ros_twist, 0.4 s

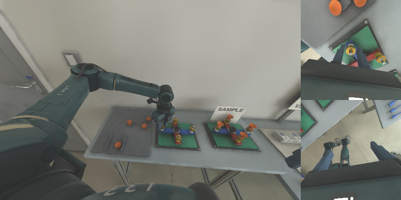R 331 -279 259, 0 0 -100, 0 -100 0, 110. L 447 123 70, 0 0 -100, 88 -47 0, 35. Base. Camera 108 36 509, 72 33 -61, 42 -91 0

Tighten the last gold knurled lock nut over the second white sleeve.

right_twist: {linear: {x: 0.000, y: 0.000, z: 0.000}, angular: {x: 0.00, y: 0.00, z: 0.00}}
right_gripper: {position: 0.110}
left_twist: {linear: {x: 0.000, y: 0.000, z: 0.000}, angular: {x: 0.01, y: 0.00, z: -1.51}}
left_gripper: {position: 0.000}
cmd_vel: {linear: {x: 0.000, y: 0.000}, angular: {z: 0.000}}
